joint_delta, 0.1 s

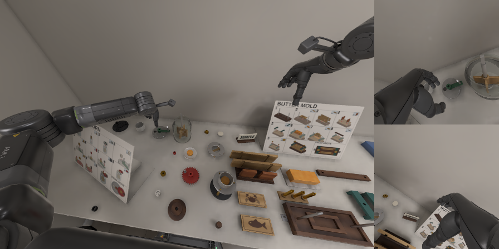R joints 108 60 -84 98 78 -81 39, 518 -309 404, 0 0 -100, 100 -1 0, 96, tips 15 -12 123, 21 106 124, 4 106 125, -13 107 122, -28 104 102. L joints 79 47 -87 103 45 -79 81, 532 235 175, -1 0 -100, -94 -35 1, 44, tips 15 -17 124, 24 -77 125, 6 -77 125, -10 -40 66, -21 -39 59. Torso joints 378. Base. Head 7 46. Camera 73 10 651, 69 9 -72, 12 -99 0

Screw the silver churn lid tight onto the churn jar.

Rt500500500i500500500r500500500 L456464494390464565500501t500500500i500501500r500500500l500500499 B500500500 E500499
